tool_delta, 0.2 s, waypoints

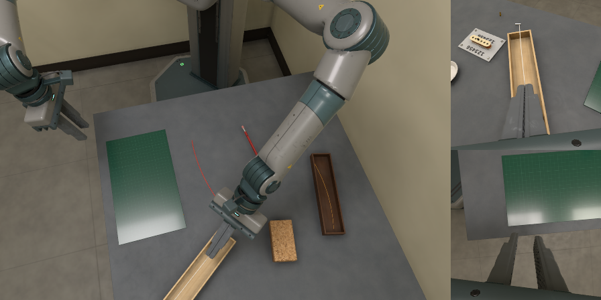R -349 761 411, 21 98 1, 3 0 -100, 26. L 5 849 116, -41 74 -53, -79 0 62, 0. Camera 1700, 4 90 43, 100 -4 0

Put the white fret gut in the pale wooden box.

R500500500500500500500 L488499512500500500502
